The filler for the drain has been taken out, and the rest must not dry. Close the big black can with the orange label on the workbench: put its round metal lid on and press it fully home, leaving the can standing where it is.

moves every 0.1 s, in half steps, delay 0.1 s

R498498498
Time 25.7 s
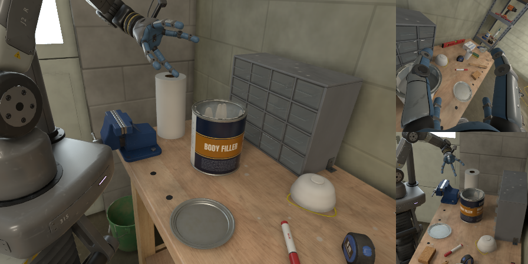C528 R486527412580534451441533427126t500427623i572500623m500572623r428500623e426479379

Rt500497499i503500499m500503499r497500499
Rt500488494i513500494m500513494r487500494
Rt500477485i524500485m500524485r476500485
Rt500473479i528500479m500528479r472500479
Rt500478481i522500480m500522480r478500480
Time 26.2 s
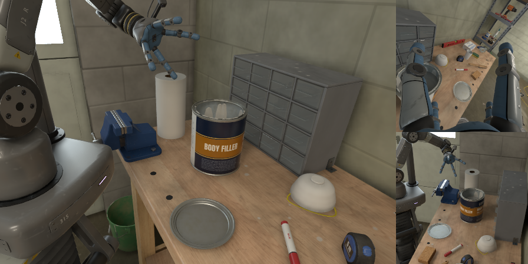C528 R486527412580534451441533427126t500407611i593500612m500593612r407500612e426479379

Rt500488488
hold
hold
R500498494502502500500t500500499i500500501m500500501r500500501
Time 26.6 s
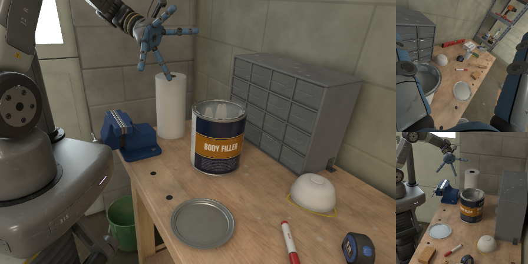C528 R486527412580534451441533427126t500395599i604500600m500604600r396500600e426479379

R506502476508508498500t500504505i497500504m500497504r503500504
R511506452516516496500t500503503
R517512428526528492500
R519520414534538491500i501500499m500499501r501500501
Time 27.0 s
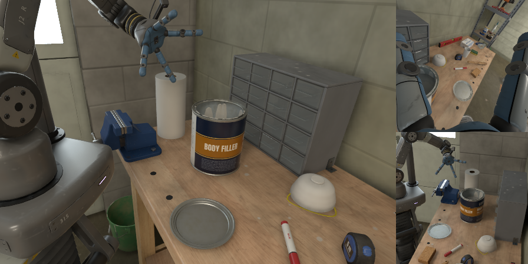C528 R489529403575538445434543438126t500400604i601500604m500601604r399500604e427477375

R520528410542546489500t500502502i493500507m500490509r510500509
R520534412548550489500t500497497i499500500m500499500r501500500
R517538418548552489500t500499499m500501499r499500499
R513540426548552489500t500502502i495500505m500495505r505500505
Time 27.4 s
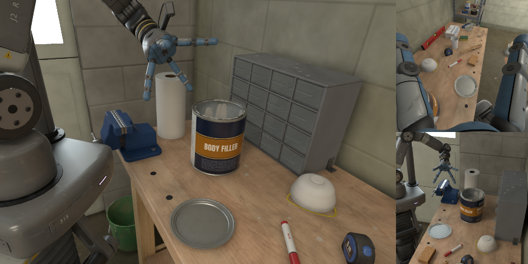C528 R493537384557552437424562482126t500399604i597500607m500597607r403500607e430474368

R511540434548554487500t500511510i482500513m500480514r520500514
R509540442548554487500t500500499i506500494m500501500r499500500
R509544448550552487500t500503502i499500500m500495504r505500504
R509546450550552487500t500494494i512500489m500513488r487500488
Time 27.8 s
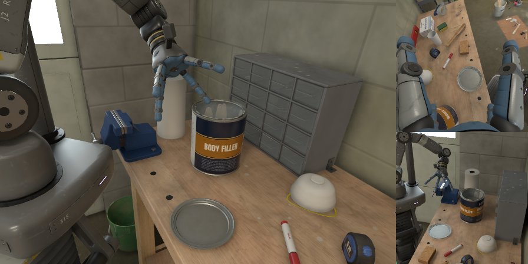C528 R495547372538571441434566536126t500403607i594500610m500592612r408500612e433473362

R507546454548552487500t500497497m500509492r491500492
R507548458548550489500
R507550462548550489500i503500497
R507552464548552487500
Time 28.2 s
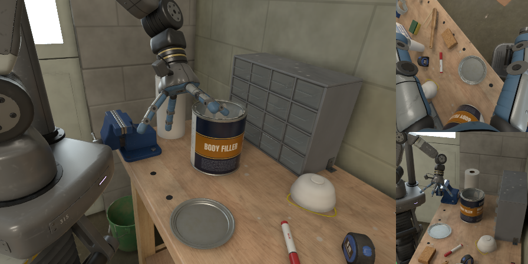C528 R497558363525587457461549578126t500400604i599500606m500600604r400500604e434472356

R505554466548552487500
R507558470548552487500
R508562474548552487500
R508564478548550487500
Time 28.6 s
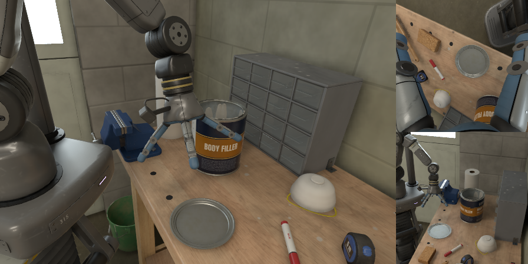C528 R499572357522596482501518598126t500400604i599500606m500601604r399500604e437472351

R508558484542542489500
R508548490534534491500
R508536494524526492500
R504524496516518494500
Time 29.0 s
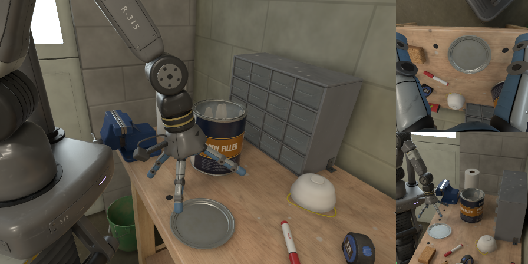C528 R501583356526597501528492596126t500400604i599500606m500601604r399500604e444475349

R500512498508510498500
R498502498
hold
hold
hold
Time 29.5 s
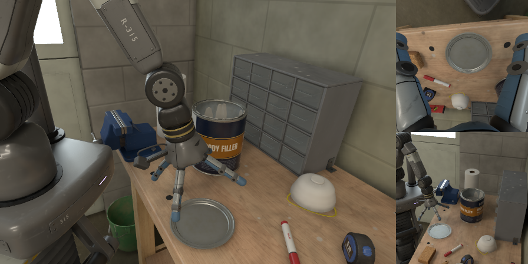C528 R501585356527596503532488594126t500400604i599500605m500601604r399500604e446475348

hold
R496496498
hold
R496496498
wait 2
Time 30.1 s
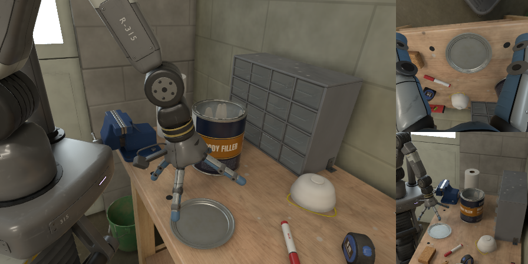C528 R501585356527596503532488594126t500400604i599500605m500601604r399500604e445475348

R504524502500498508500t500505504i496500504m500498502r502500502
R510552506498498518500
R516576512496496528500t500505503m500498502r502500502
R520588516495496532500m500498502r502500502
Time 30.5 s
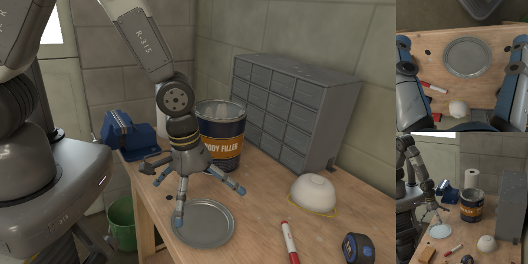C528 R503595357515599502531494595126t500405608i596500609m500599606r401500606e457482350

R518588514498496526500i499500500m500498501r502500501
R512578508498498516500i499500500m500498501r502500501
R504562504500498508500t500498498i505500496m500498501r502500501
R498546502t500502502i499500501m500499501r501500501
